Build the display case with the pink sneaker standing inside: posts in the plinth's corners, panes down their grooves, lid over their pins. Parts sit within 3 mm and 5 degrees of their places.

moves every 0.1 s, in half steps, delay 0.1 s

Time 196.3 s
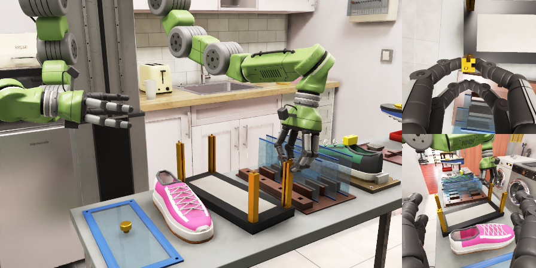C516 R454544466596516523523500403126t518426647i518574647m482574647r482426647e389548528 L555581461480597484442502582010t519512645i518486645m482496645r482505645e517519530

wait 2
Lt500477488i500533482m500531479r500470480
L499498503t500492497i500512496m500512495r500489495
Lt500501500i500500501m500499500r500501500
L498496501t500501500i500499500
L498486501t500501499i500499499m500499499r500501499
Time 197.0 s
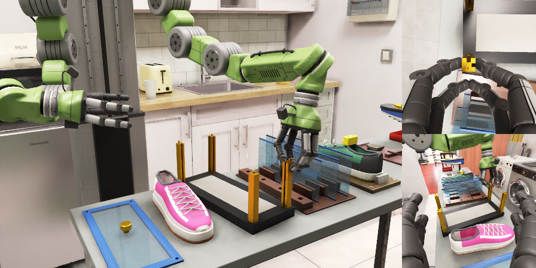C516 R454544466596516523524500403126t518426647i518574647m482574647r482426647e389548528 L555580461480597484442502582012t519513646i518485646m482495646r482507646e517519530

L498470501t500501499i500499499m500499499r500501499
L501452502498496501500t500505500i500495500m500494500r500506500e500490500
L500440506498492501500t500509501i500492501m500486501r500512501e501490504
L502444512498482501500t500507501i500494501r500512501
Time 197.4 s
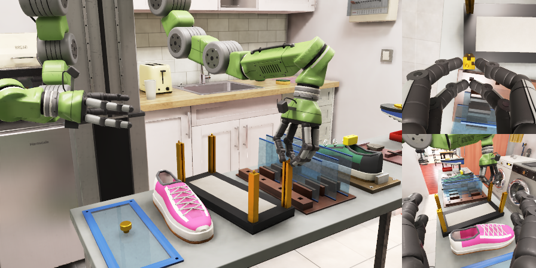C516 R454544466596516523524500403126t518426647i518574647m482574647r482426647e389548528 L555575461480597483441502581018t519516645i518482646m482492646r482509645e517518530

L506454515497474503500t500502501i500498501
L509472522496466506500i500501500m500496500
L513480527495462504500
L515490533495462504500
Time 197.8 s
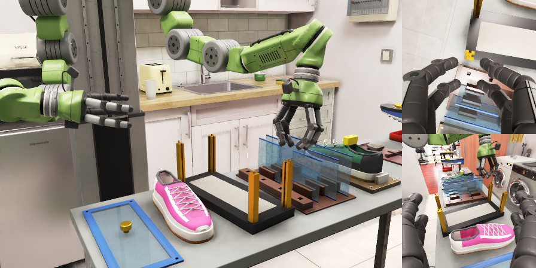C516 R454544466596516523524500403126t518426647i518574647m482574647r482426647e389547528 L557566464482596478428503569029t519522647i518477647m482480647r482521646e516518534

L517492534495462504500i500501500
L518496536495462504500
L516496537494462502500
L516500537494462502500
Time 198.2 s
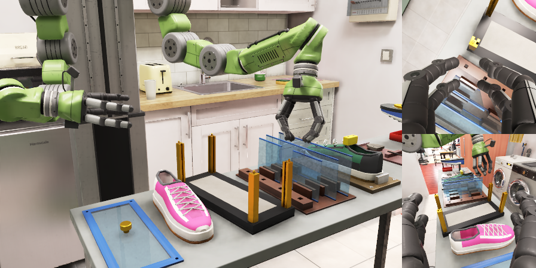C516 R454544466596516523524500403126t518426647i518574647m482574647r482426647e389547528 L561564470487594470412502547027t519522647i518478647m482479647r482521646e514521541

L516502535494462502500
L517504532494462502500
L514508531494462500500
L509512524494462500500
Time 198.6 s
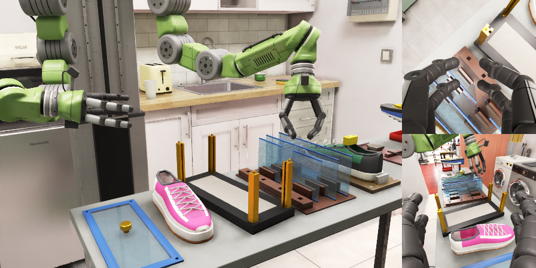C516 R454544466596516523524500403126t518426647i518574647m482574647r482426647e389547528 L565564477495593463402502520027t519522647i518479647m482479647r482521646e511526548

Re499498498 L505516519496462500500e476530520
L503518514496462500500
L502520512495462498500
L502520510493462498500
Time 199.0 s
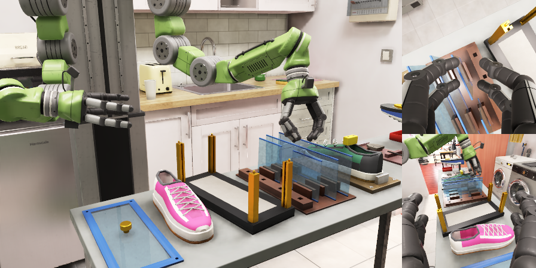C516 R454544466596516523524500403126t518426647i518574647m482574647r482426647e389547528 L567568481505591459400502492027t519522647i518479647m482479647r482521646e506531554

L502522510493462498500
L502520510495462498500
L502518510496466495500
L501512508497474497500
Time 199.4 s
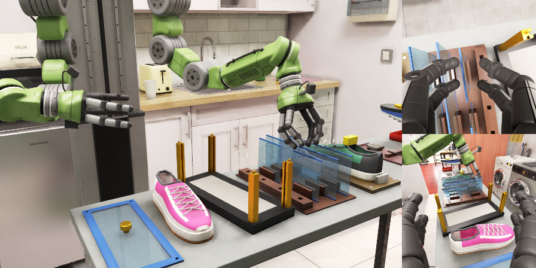C516 R454544466596516523524500403126t518426647i518574647m482574647r482426647e389547528 L568572483518589459406502465027t519522647i518479647m482479647r482521646e500535557

L500508506497484499500
L499502503497492499500
hold
hold
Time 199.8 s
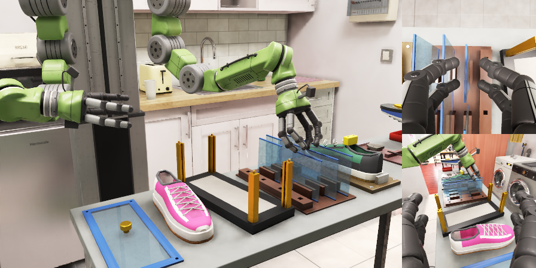C516 R454544466596516523524500403126t518426647i518574647m482574647r482426647e389547528 L569574484524588460412503452027t519522647i518479647m482479647r482521646e497537559

hold
L501508504499500503500t500494500i500505500m500505500r500496500
L506516504498500505500
L507526506498500505500t500494500i500505500m500505500r500496500
L506530504496500506500t500494500i500505500m500505500r500496500
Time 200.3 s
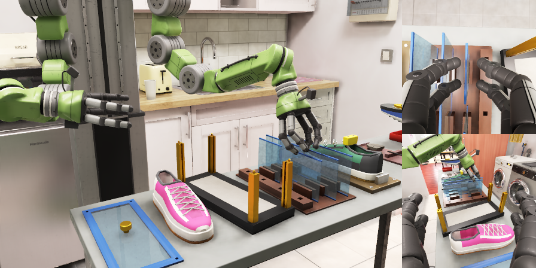C516 R454544466596516523524500403126t518426647i518574647m482574647r482426647e389547528 L569576484523588459412501452019t519517647i518482647m482482647r482519646e498537559

L503534503t500494500i500505500m500505500r500496500
L501530502t500494500i500505500m500505500r500496500
L499522503t500494500i500506500m500505500r500496500
L499512503t500494500i500506500m500505500r500496500
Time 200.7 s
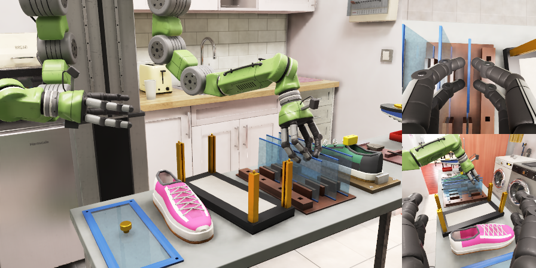C516 R454544466596516523523500403126t518426647i518574647m482574647r482426647e389547528 L570583484520588458412497452006t519510647i518487647m482487647r482514646e498539560

Li500506500m500505500r500496500
L496502501t500500499i500500499m500501499r500496500
Li500500499m500500499r500496500
L498502501r500496500
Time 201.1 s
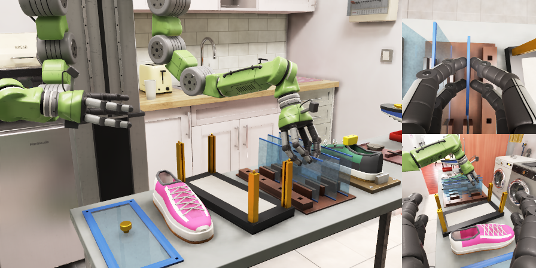C516 R454544466596516523524500403126t518426647i518574647m482574647r482426647e389547528 L570584484521588457412498452001t519507648i518490648m482491647r482510646e498539560

Li500502499r500498500
Lt500488494i500519491m500518492r500485492
Lt500477487i500534479m500533480r500470480
L499490503t500470480i500542469m500541469r500460469
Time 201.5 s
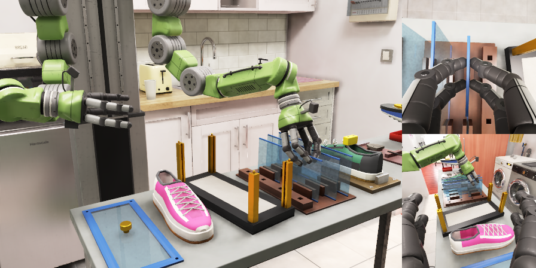C516 R454544466596516523524500403126t518426647i518574647m482574647r482426647e389547528 L570585484521588458412498452000t519507646i518491646m482491646r482507646e498539560

L499480503i500540470m500539470r500461470
L500466500500502500500m500539471
L499452498500506500500
L496440495499514498500
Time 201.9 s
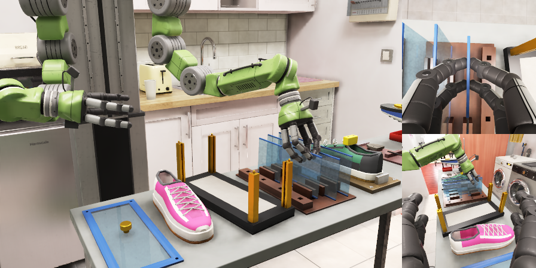C516 R454544466596516523524500403126t518426647i518574647m482574647r482426647e389547528 L570582484520588458412497452000t519505646i518492646m482493645r482506645e499538560

L491434493499524498500
L489432489500532500500
L489430487500538500500
L489428487500540500500
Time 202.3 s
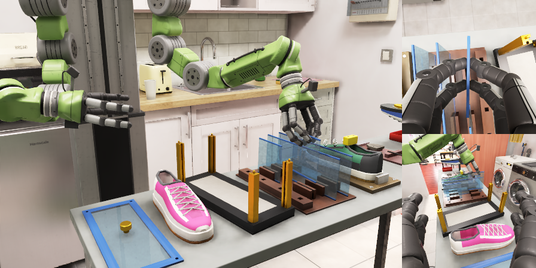C516 R454544466596516523524500403126t518426647i518574647m482574647r482426647e389547528 L569569483514588455406498467000t519505645i518492646m482493645r482506645e502534558

L488428485498538501500
L488428485498538501500e533464479
L485432484497540499500e534466476
L481442479499540498500
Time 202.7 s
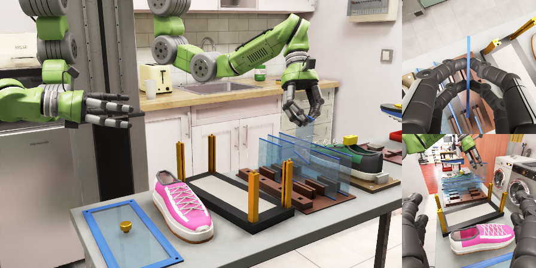C516 R454544466596516523524500403126t518426647i518574647m482574647r482426647e389547528 L566554479501588452400498494000t519505645i518492646m482493645r482506645e508527554

L474456471500538500500
L465474460498538501500
L460488451498540501500
L454498447498540501500
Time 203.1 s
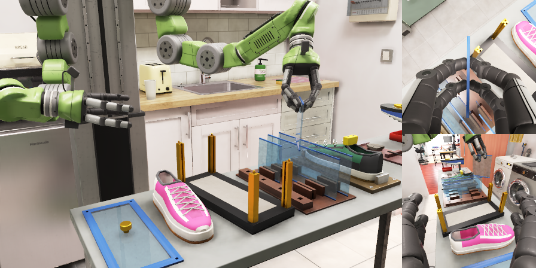C516 R454544466596516523523500403126t518426647i518574647m482574647r482426647e389547528 L561545473488587452403499523000t519505645i518492646m482493645r482506645e513520548

L454500447498538501500
L454500447498538501500
L455500449497538499500
L459502454497538499500
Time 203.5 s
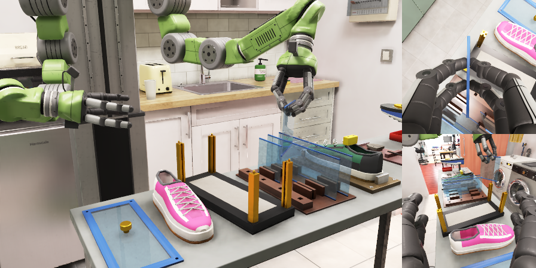C516 R454544466596516523523500403126t518426647i518574647m482574647r482426647e389547528 L551545462475587457413499549000t519505645i518492646m482493645r482506645e515515540

L465502460498538501500
L473502468498536501500
L480502476498534501500
L486502486498526501500
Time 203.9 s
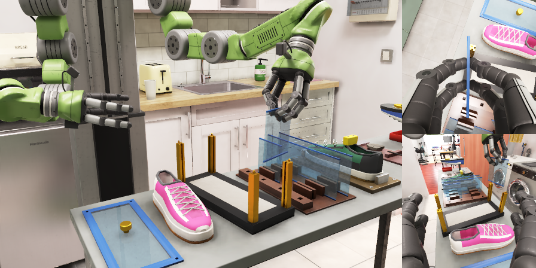C516 R454544466596516523523500403126t518426647i518574647m482574647r482426647e389547528 L543546453464586465430500571000t519505645i518492646m482493645r482506645e517510532

L491498493499516498500
L496498500499508498500
hold
hold
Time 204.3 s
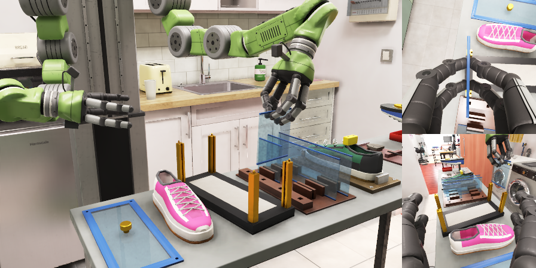C516 R454544466596516523523500403126t518426647i518574647m482574647r482426647e389547528 L541546450460586470441500581000t519505645i518492646m482493645r482506645e518507528

hold
L496504501
L496510500
L494512500
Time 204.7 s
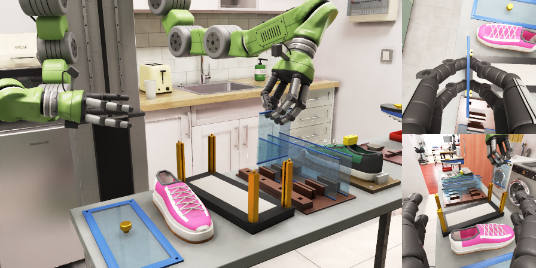C516 R454544466596516523524500403126t518426647i518574647m482574647r482426647e389547528 L541547450460586470441501581000t519505645i518492646m482493645r482506645e518507528

L494510502
L496508501
L499508503
Re501498497 L499506503e503510497
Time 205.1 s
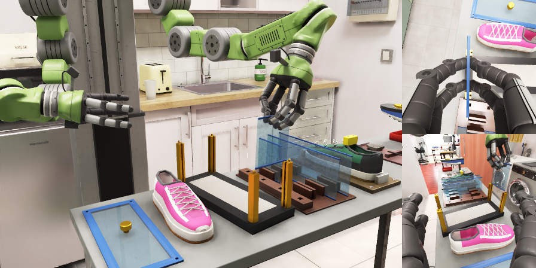C516 R454544466596516523524500403126t518426647i518574647m482574647r482426647e389547528 L541549450459586470441500581000t519505645i518492646m482493645r482506645e517509528

L499506503
L499508503
L499510503
hold
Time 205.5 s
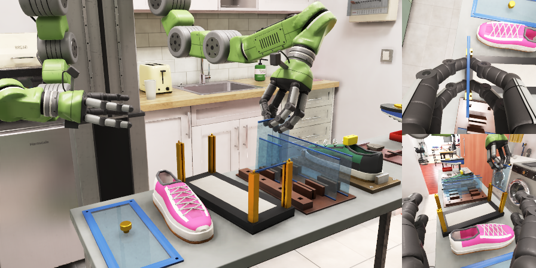C516 R454544466596516523524500403126t518426647i518574647m482574647r482426647e389547528 L541551450460586470441500581000t519505645i518492646m482493645r482506645e517511528

hold
L496498501
hold
hold
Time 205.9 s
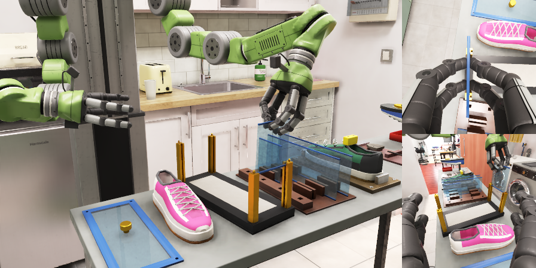C516 R454544466596516523524500403126t518426647i518574647m482574647r482426647e389547528 L541552450460586470441500581000t519505645i518492646m482493645r482506645e517511528

L499498503
L499502503
L496508501
L494516502501500497500t500472482r500461470
L494526502502502495500
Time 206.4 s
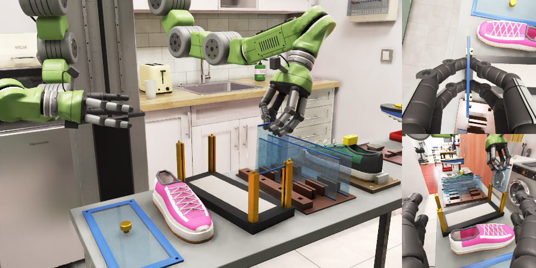C516 R454544466596516523524500403126t518426647i518574647m482574647r482426647e389547528 L540553450460586470441500581000t519505645i518492646m482493645r482506645e517512528

L494544502
L496560501
L499570503
L499572503499502498500
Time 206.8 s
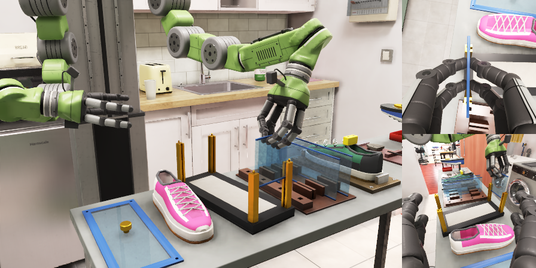C516 R454544466596516523523500403126t518426647i518574647m482574647r482426647e389547528 L540562450461588471442501581000t519505646i518492646m482493645r482506645e516516528

L499568503
L499558503
L499542503
L499524503
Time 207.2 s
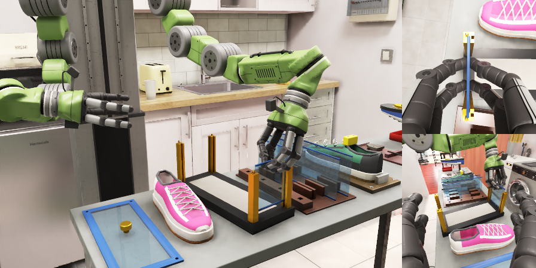C516 R454544466596516523523500403126t518426647i518574647m482574647r482426647e389547528 L540577450461588472443501582000t519505646i518492646m482493645r482506645e516520528

L499510503
hold
hold
R503502497499504503500t500505500i500495500m500495500r500505500 Lt500485492i500523487m500522488r500478487
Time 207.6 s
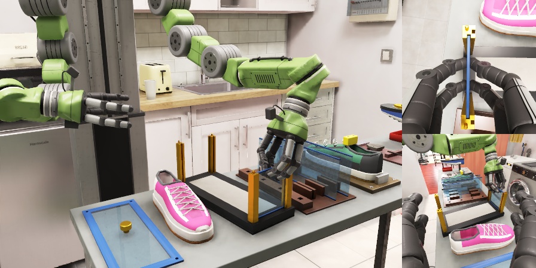C516 R454544466596516523524500403126t518426647i518574647m482574647r482426647e389547528 L540580450462588471442501582000t519505646i518492646m482493645r482506645e516521528

R507504491498510505500t500509503i500487504m500487504r500513504 L498498501t500499500i500501500m500501500r500499500
R513508484499516509500t500501500i500499500m500499500r500501500 Lt500501500i500499500m500499500r500501500
R520510479499524513500t500504501i500493502m500493502r500507502 L498498501t500501500i500499500m500499500r500501500
R523512476498528516500t500515502i500477503m500477503r500523503 L499488503t500502499i500499499m500499499r500501499
